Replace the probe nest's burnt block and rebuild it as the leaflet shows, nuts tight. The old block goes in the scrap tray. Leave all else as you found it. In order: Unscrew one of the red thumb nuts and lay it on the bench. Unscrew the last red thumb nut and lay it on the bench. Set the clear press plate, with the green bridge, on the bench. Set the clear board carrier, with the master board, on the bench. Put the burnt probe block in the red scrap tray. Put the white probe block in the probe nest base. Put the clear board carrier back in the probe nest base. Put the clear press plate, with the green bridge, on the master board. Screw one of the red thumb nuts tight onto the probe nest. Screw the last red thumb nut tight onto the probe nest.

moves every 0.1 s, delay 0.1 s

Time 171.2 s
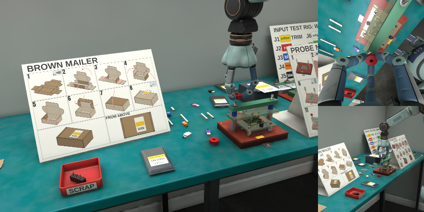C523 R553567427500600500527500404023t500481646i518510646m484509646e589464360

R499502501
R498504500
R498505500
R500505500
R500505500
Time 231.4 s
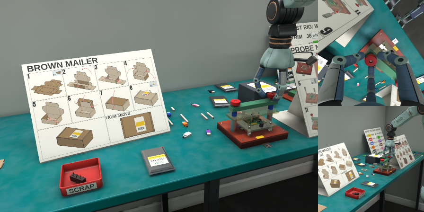C523 R586573437500600500420500440036t500474647i522513647m478513647e593464364

R500500500500446500500
R500500500500467500500
R500500500500488500500
hold
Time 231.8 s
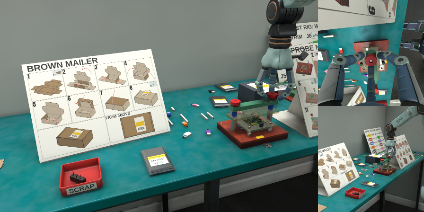C523 R586573437500600500469500405036t500474647i522513647m478513647e593464364

hold
Rt500506500i495497500m505497500
R500500500500502500500
R500500500500504500500t500506500i495497500
R500500500500508500500t500501500i495497500m505497500
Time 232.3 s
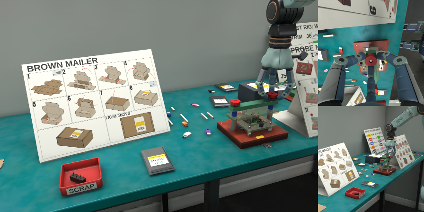C523 R586573437500600500469500405029t500478647i519511647m481511647e593464364

R500500500500526500500t500500499i499500499
R500500500500546500500t500505498i496498498m503498498
R500501500500556500500t500510496i489496495m508494495
R500501500500557500500t500514495i483492492m514490492
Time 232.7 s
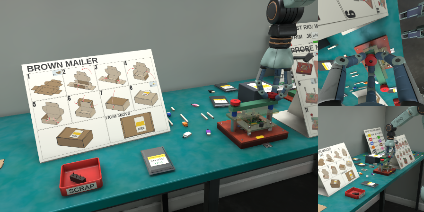C523 R586572437500600500435500424026t500478647i519510647m483511647e593464364

R500500500500558500500t500515494i481491491m516489491
R500500500500556500500
R499500500500557500500i482492491m516488491
R499500500500558500500
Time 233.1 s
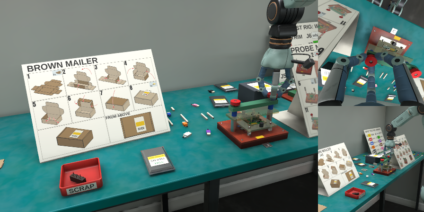C523 R586573437500600500400500499023t500481647i517509647m484511647e593464364

R500500500500558500500
R500500501500558500500
R500500501500557500500
R500500500500557501500
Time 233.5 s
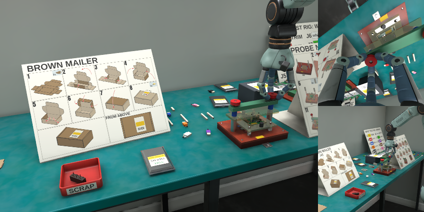C523 R586573437501600500434500575023t500481647i517509647m483511647e593464364

R500500500500556501500
R500500500500557500500
R500500500500557500500t500513494i482493491m516488490
R500500500500558500500
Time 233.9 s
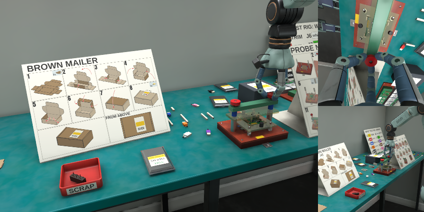C523 R585573437500600500513500599023t500481647i517509647m483511647e593464364

R500500500500557500500
R500500500500557500500
R500500500501558500500
R500500499501558500500
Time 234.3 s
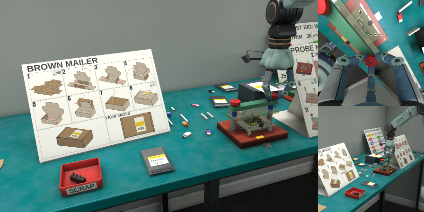C523 R585573437500600500584500555023t500481647i517509647m483510647e593465364

R500500499500557500500
R500500499500557500500
R500500499500557500500
R500500499500553500500
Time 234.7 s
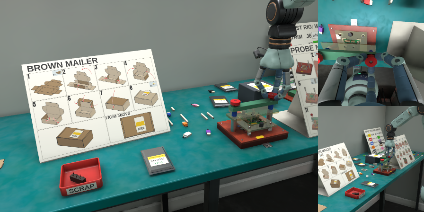C523 R586573437500600500596500472023t500481647i517509647m483510646e593464364

R500500499500534500500
R500500499500512500500
hold
Ri482494491
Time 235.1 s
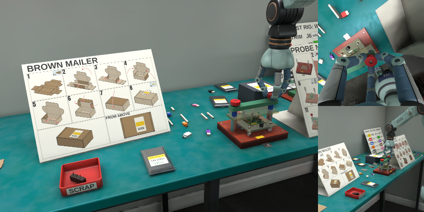C523 R586573437500600500570500429023t500481647i517509647m483510646e593464364

Rt500510496i486495494m512490494
Rt500503499i495498498m504497498
R499500499500498500500t500499500i501500500m499501500
R499500500500496500500t500497500i503502500m497502500
R499500500500491500500t500495500i504502500m496502500
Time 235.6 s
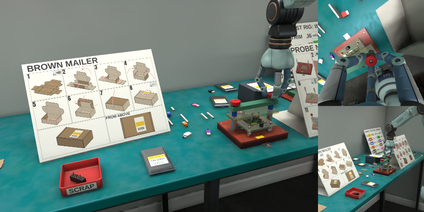C523 R586573437500600501571500430026t500479647i519510647m482511647e593464364

R500500500500473500500t500495500i504503500m496502500
R500500500500454500500t500497500m497501500
R500500500500445500500i501501500
R500500500500443500500
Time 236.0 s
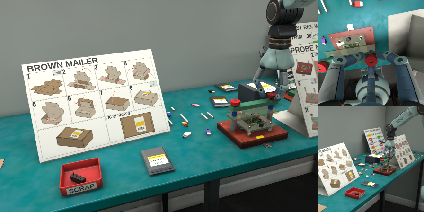C523 R585573437500600501596500471035t500474647i523513647m478513647e593464364

R500500500500443500500
R500500500500443500500
R500500500500442499500
R500500500500442499500
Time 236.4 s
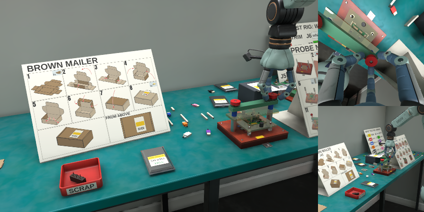C523 R585573437500600501584500554036t500474647i523513647m478513647e593464364

R500500500499443500500
R500500500499443500500
R500500500500443500500
R500500500500443500500
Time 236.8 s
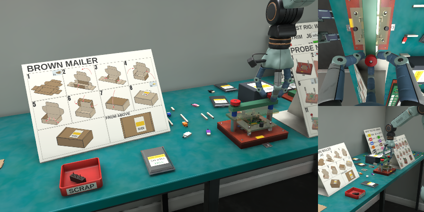C523 R585573437500600500514500599036t500474647i523513647m478513647e593464364

R500500500500443500500
R500500500500443500500
R500500500500443500500
R500500500500443500500
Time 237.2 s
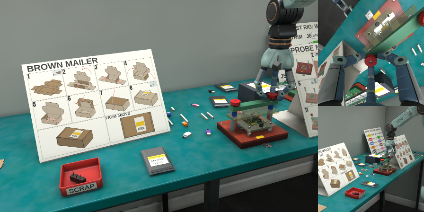C523 R585573437500600500435500576036t500474647i523513647m478513647e593464364

R500500500500443499500
R500500500500443499500
R500500500500443500500
R500500500500443500500
